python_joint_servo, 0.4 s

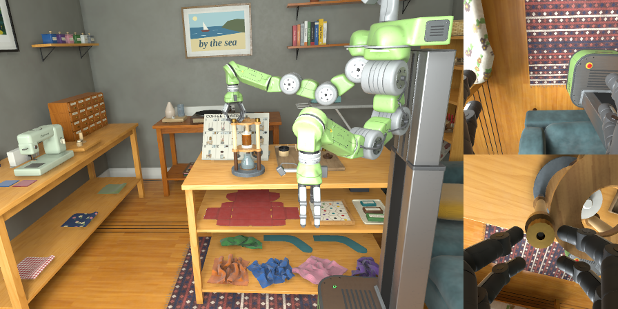R joints 14 51 42 16 126 140 -89, 649 -347 312, 0 0 -100, -94 -35 0, 33, tips 18 -24 146, 18 25 146, -18 25 146, -18 -25 146. L joints 48 -25 86 57 74 -164 116, 325 475 219, 1 0 -100, 0 -100 0, 126, tips 18 74 147, 18 -74 147, -18 -74 147, -18 74 147. Torso joints 748. Base. Camera 394 1386 685, 15 -94 -31, -99 -14 -5
right.servo_j([0.245, 0.885, 0.739, 0.275, 2.193, 2.448, -1.548])
right.gripper.move(0.033)
right.move_thumb(0.018, -0.024, 0.146)
right.move_index(0.018, 0.025, 0.146)
right.move_middle(-0.018, 0.025, 0.146)
right.move_ring(-0.018, -0.025, 0.146)
left.servo_j([0.838, -0.437, 1.498, 0.998, 1.295, -2.863, 2.030])
left.gripper.move(0.126)
left.move_thumb(0.018, 0.074, 0.147)
left.move_index(0.018, -0.074, 0.147)
left.move_middle(-0.018, -0.074, 0.147)
left.move_ring(-0.018, 0.074, 0.147)
torso.move(0.748)
base.move(0.000, 0.000, 0.000)

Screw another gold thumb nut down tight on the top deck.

right.servo_j([0.253, 0.850, 0.780, 0.283, 2.169, 2.478, -2.021])
right.move_thumb(0.018, -0.025, 0.146)
left.servo_j([0.838, -0.436, 1.498, 0.998, 1.303, -2.871, 2.038])
torso.move(0.747)
